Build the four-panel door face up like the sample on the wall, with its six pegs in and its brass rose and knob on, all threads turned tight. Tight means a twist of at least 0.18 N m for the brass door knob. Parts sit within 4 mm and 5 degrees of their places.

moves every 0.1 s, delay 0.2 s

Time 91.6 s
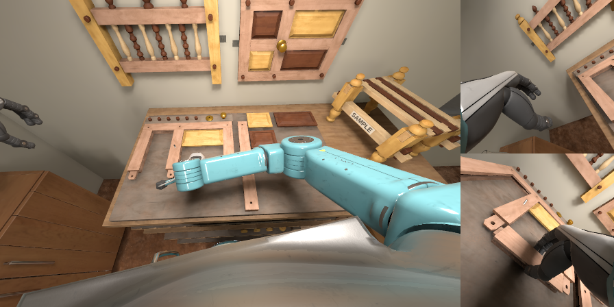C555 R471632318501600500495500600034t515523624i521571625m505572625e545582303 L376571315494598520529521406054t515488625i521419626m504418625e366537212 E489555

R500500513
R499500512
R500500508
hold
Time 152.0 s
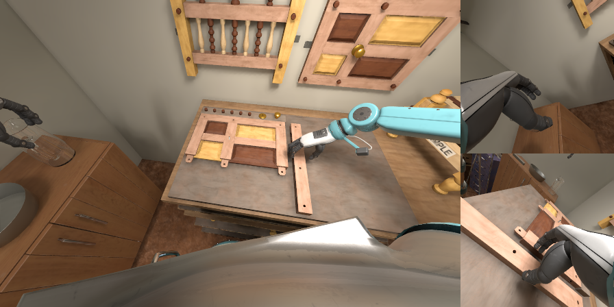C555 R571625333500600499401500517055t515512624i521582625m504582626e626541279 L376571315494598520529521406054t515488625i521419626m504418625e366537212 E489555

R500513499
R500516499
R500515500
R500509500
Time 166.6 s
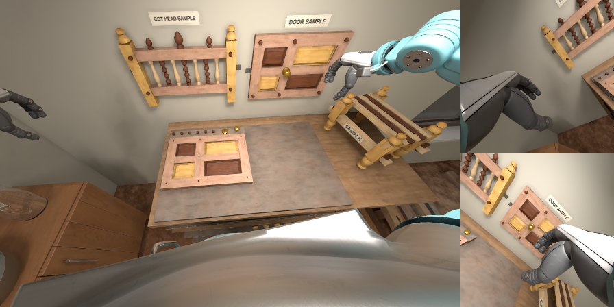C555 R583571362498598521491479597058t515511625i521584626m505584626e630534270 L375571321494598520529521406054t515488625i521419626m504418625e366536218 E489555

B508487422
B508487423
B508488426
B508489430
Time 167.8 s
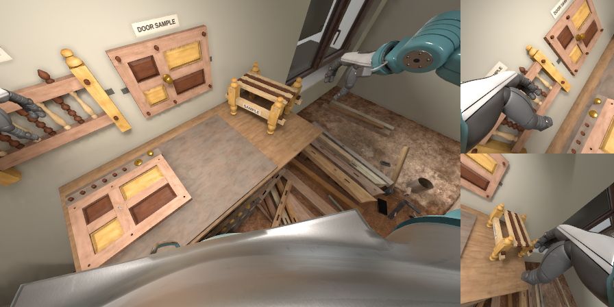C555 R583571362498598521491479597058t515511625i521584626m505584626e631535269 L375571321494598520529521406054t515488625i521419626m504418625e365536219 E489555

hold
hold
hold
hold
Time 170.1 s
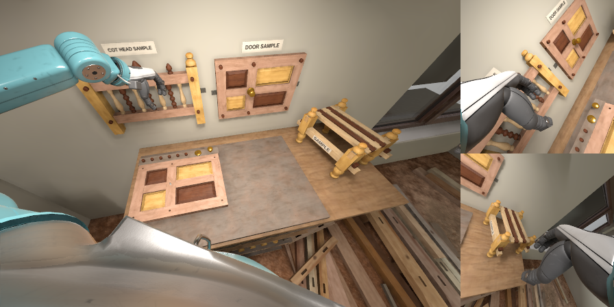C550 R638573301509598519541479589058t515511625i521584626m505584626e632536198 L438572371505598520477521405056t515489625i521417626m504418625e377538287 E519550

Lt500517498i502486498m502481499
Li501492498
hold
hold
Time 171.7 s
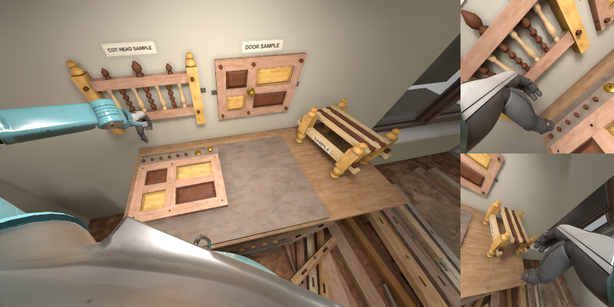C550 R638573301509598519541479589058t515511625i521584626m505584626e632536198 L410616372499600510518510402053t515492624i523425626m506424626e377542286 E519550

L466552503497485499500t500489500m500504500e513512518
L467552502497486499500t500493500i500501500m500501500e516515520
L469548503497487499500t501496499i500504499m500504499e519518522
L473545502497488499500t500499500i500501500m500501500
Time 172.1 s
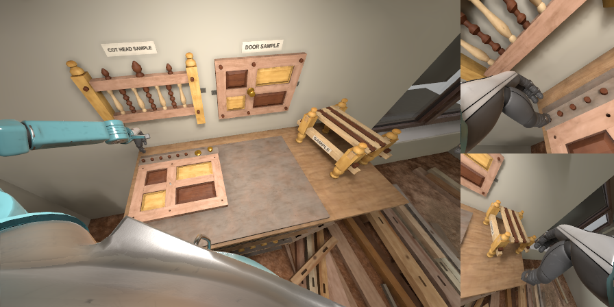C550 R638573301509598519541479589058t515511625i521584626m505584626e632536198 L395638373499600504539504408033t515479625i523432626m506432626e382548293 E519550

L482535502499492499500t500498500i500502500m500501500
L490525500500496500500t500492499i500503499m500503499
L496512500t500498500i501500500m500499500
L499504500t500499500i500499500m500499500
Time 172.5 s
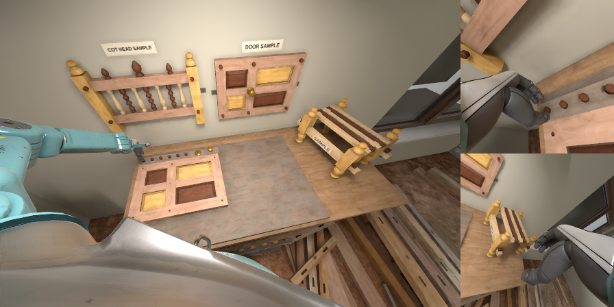C550 R638573301509598519541479589058t515511625i521584626m505584626e632536198 L385656374501600500552500414028t515476624i523433626m506433625e389556301 E519550

L500500500500500500500
Li500499500
hold
L500501500
L499504499
L498508499499500501500
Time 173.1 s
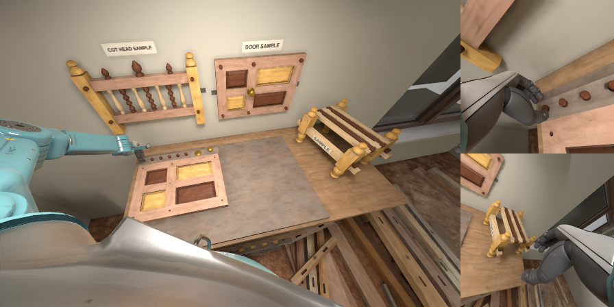C550 R638573301509598519541479589058t515511625i521584626m505584626e632536198 L385658374501600500552500415026t515474624i524433625m506433625e391558302 E519550

L498510499
L500510500
L500506500
hold
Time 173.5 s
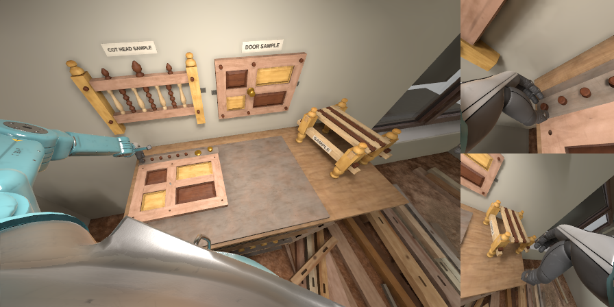C550 R638573301509598519541479589058t515511625i521584626m505584626e632536198 L384660374500600499552500415026t515474624i524433625m506433625e393560303 E519550

hold
L500500500
Lt500498500i500502500m500502500
Lt500496500i500505500m500505500
Lt500496500
Lt500496500i500505500m500505500
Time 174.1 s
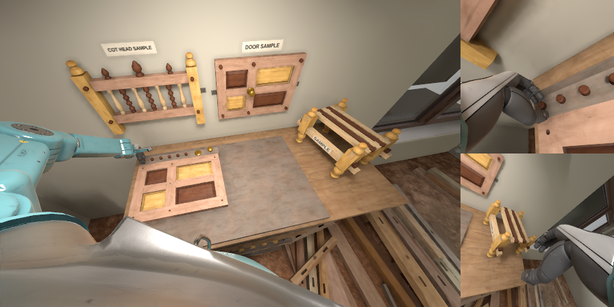C550 R638573301509598519541479589058t515511625i521584626m505584626e632536198 L384662374500600500552500415025t515473624i524434625m506433625e393561303 E519550

Lt500496500i500505500m500505500
hold
Li500501500m501500500
Lt500495499i499503499m500502499
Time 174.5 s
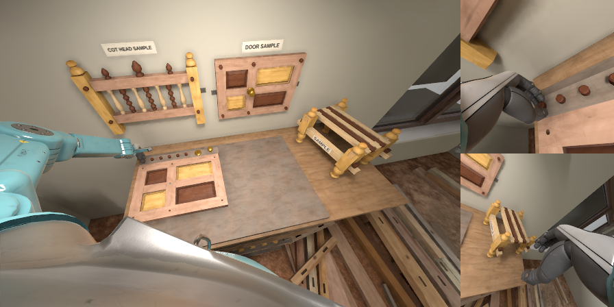C550 R638573301509598519541479589058t515511625i521584626m505584626e632536198 L384662374500600500552500415012t515468624i524441625m506441625e393561303 E519550

Lt501489497i499506498m500505498
Lt501484494i498508497m499508496
L500499500t501486495m500507497
L500491500t501488496i499507498m500506498
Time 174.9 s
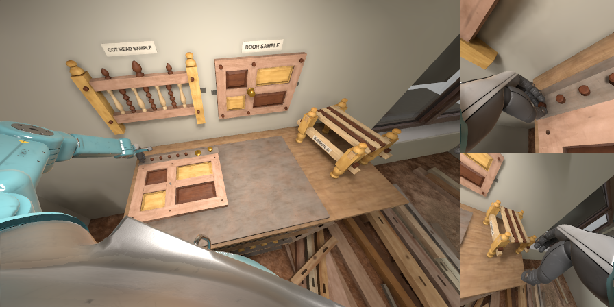C550 R638573301509598519541479589058t515511625i521584626m505584626e632536198 L384662374500600500552500415009t515465624i524442625m506442625e393561303 E519550

L500481499t501490497
L501472493500499500500m500505498
L503469483500497500500t500495499i499505499m500502499
L507479466500495500500t500496499i499504499
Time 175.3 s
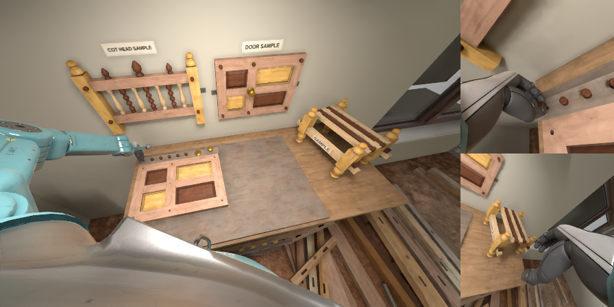C550 R638573301509598519541479589058t515511625i521584626m505584626e632536198 L384657373500600500553500415007t515464623i524442625m506443625e391558302 E519550

L510492451500494500500i499503499
L512499444500493499500m500501500
L512501442499492499500t500496499
L513502442499492500500t500497499i499502499
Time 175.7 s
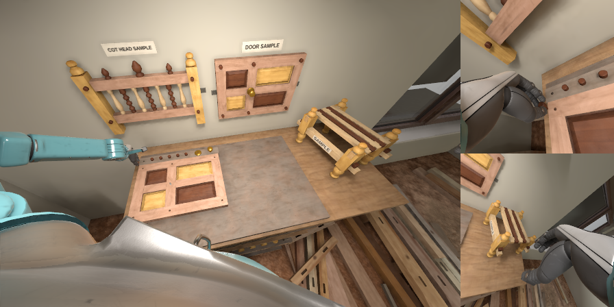C550 R638573301509598519541479589058t515511625i521584626m505584626e632536198 L387649357499600500559501419008t515466624i524442625m507442625e381550292 E519550

L513502442499492500500t500498499
L513501443499492499500m500501499
L512501443499492499500
L512501443499492500500t501494499i499504499m500502499
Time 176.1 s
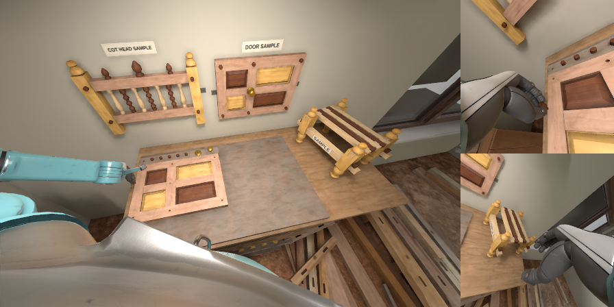C550 R638573301509598519541479589058t515511625i521584626m505584626e632536198 L393649333500600500568500427010t515466624i524442625m507442625e376547283 E519550

L512502444499493500500t501491498i499505499m500503499
L511507451500494500500t502489497i499506498m500504499
L508512460500494500500t501491497
L505516477t501494498i499504498m500502499
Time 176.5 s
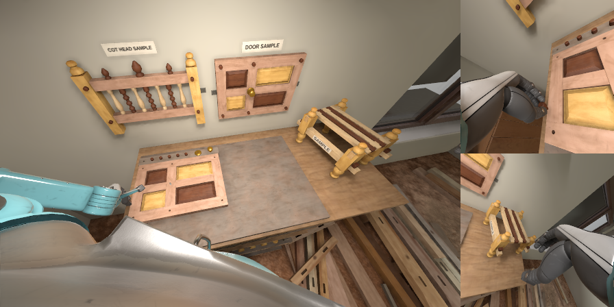C550 R638573301509598519541479589058t515511625i521584626m505584626e632536198 L398650309500600500576500435008t515465624i524442626m507442625e374545279 E519550

L502518492t501496499
L500512499t501496499i499503499m500501499
L500504500
Lt501494499i499504499
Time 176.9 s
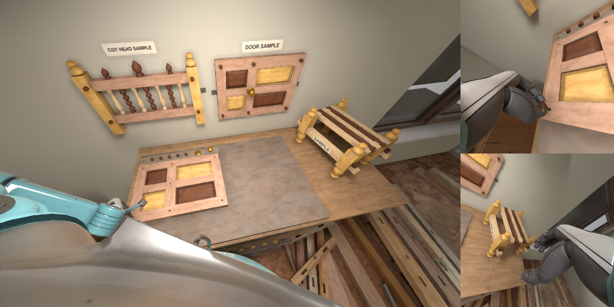C550 R638573301509598519541479589058t515511625i521584626m505584626e632536198 L400657300500600500578500438009t515466624i524442625m507443625e376551282 E519550

hold
hold
L500503501t500495498
L499505501t500496499i500503499m500501500
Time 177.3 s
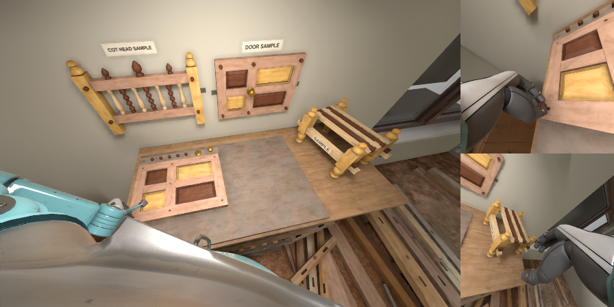C550 R638573301509598519541479589058t515511625i521584626m505584626e632536198 L400657300500600500578500438009t515466624i524442625m507442624e376552282 E519550

L500506500t500497499
L500506500
Lm500501500
L500501500
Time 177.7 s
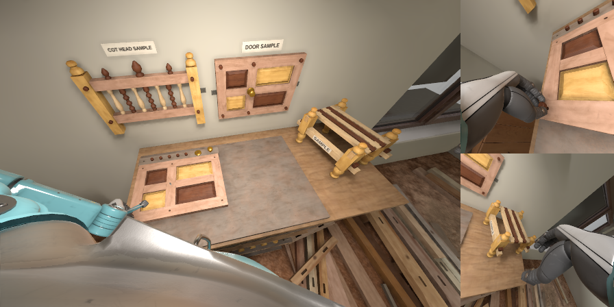C550 R638573301509598519541479589058t515511625i521584626m505584626e632536198 L400659301500600500578500438009t515466624i524442625m507442625e377553283 E519550

hold
Lt501498499
Li499502499
L500503500m499500500
L500506500t501496499m500501499
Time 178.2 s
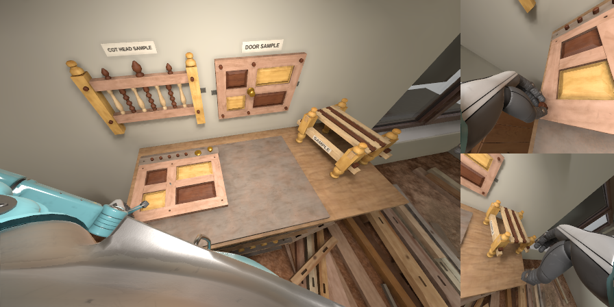C550 R638573301509598519541479589058t515511625i521584626m505584626e632536198 L400659301500600500578500438010t515466624i524442625m507442625e377554284 E519550

L500507500t501492498i499504499m500502499
L500507500t501490497i499505498m500504498
Lt501489497i499506498
Lt501490497
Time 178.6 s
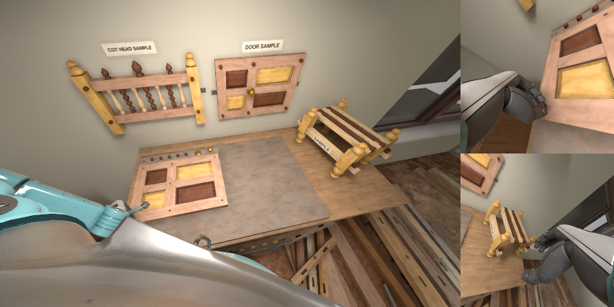C550 R638573301509598519541479589058t515511625i521584626m505584626e632536198 L400661301500600500578500438010t516466624i524442625m507442625e378555284 E519550

hold
hold
Lt500495499i499503500m500502500
Lt500499500i499500500m500500501
Lt500501500i500499500m500499500
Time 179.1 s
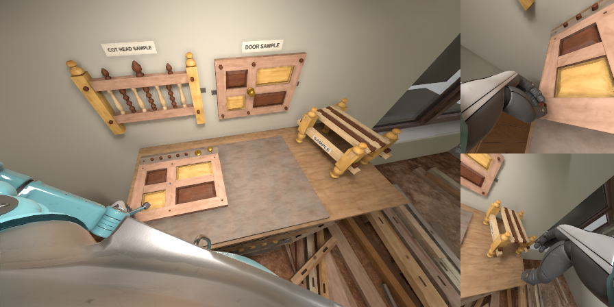C550 R638573301509598519541479589058t515511625i521584626m505584626e632536198 L400662300500600500578500438008t516465624i524442625m506443625e378556285 E519550

Lt500501499i500498499m500498499
Lt500502499i500498499m500497499
L500500500t500503500i500497500m500497500
Lt500506501i500494501m500493501
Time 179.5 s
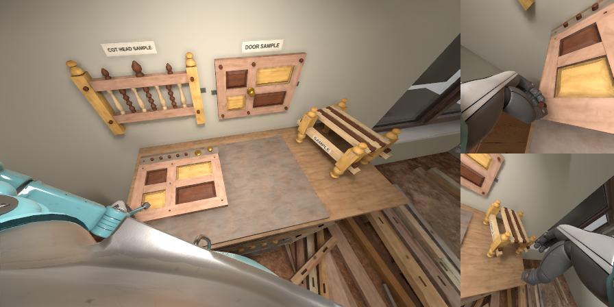C550 R638573301509598519541479589058t515511625i521584626m505584626e632536198 L400662300500600500578500438011t515467624i524441625m506441625e378556285 E519550

Li500494501
Lm500495500
hold
Lm500499500
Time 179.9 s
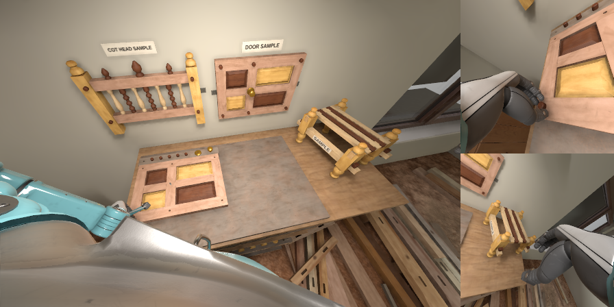C550 R638573301509598519541479589058t515511625i521584626m505584626e632536198 L400662300500600500578500438022t515472624i524435625m506435625e378556285 E519550

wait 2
L500499500
L500493501
L500483501
L499479513500503500500
L498482535500508500500
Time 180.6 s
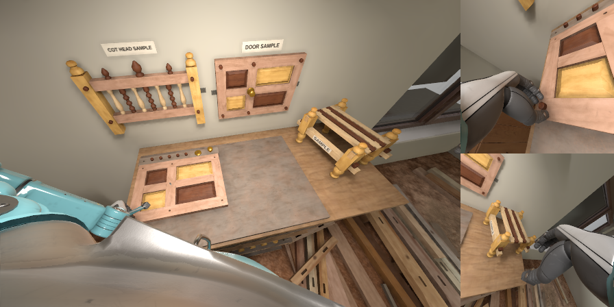C550 R638573301509598519541479589058t515511625i521584626m505584626e632536198 L400661301500600500578500438026t515473624i523433626m506433625e378555284 E519550

L497489554500512500500
L496495563500515500500
L496499566500516500500
L496499567500516500500
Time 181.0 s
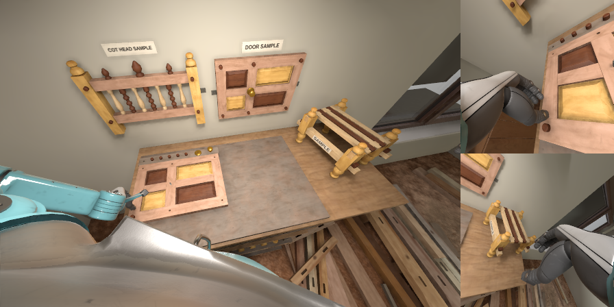C550 R638573301509598519541479589058t515511625i521584626m505584626e632536198 L399654314500600500572500430026t515473624i523433626m506433625e376549282 E519550

L496499567501515500500
L496499566501515500500e513506522
L496499566500516500500e516506525
L496499566500516500500
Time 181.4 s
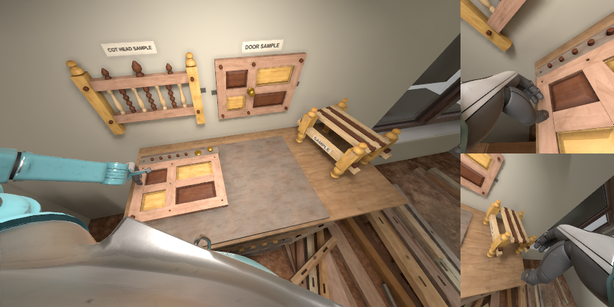C550 R638573301509598519541479589058t515511625i521584626m505584626e632536198 L397654346500600499552499414026t515473624i523433626m506433625e380551289 E519550

L496504557501513500500
L497511543501510500500
L498517526501507501500
L499520510
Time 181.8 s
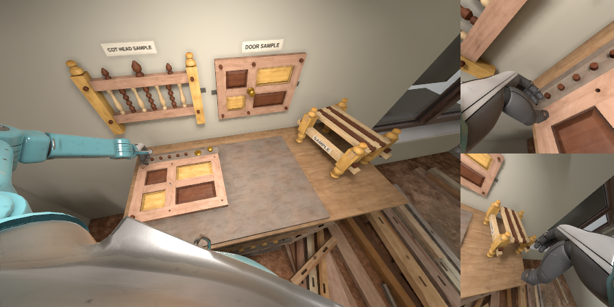C550 R638572301509598519541479589058t515511625i521584626m505584626e632536198 L395654371500600500533499406026t515473624i523433626m506433625e389556300 E519550

L500516501
L500509499
hold
hold
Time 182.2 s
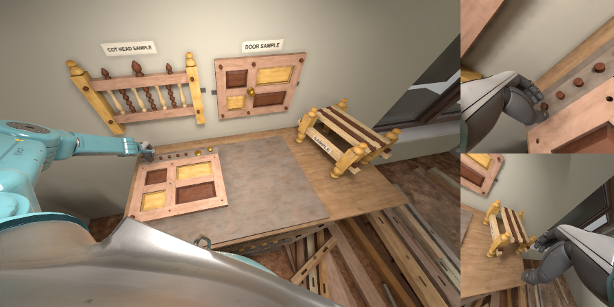C550 R638572301509598519541479589058t515511625i521584626m505584626e632536198 L395661376500600500528500404026t515473624i523433626m506433625e393560303 E519550

hold
hold
L500501499500500499500
L500502499
hold
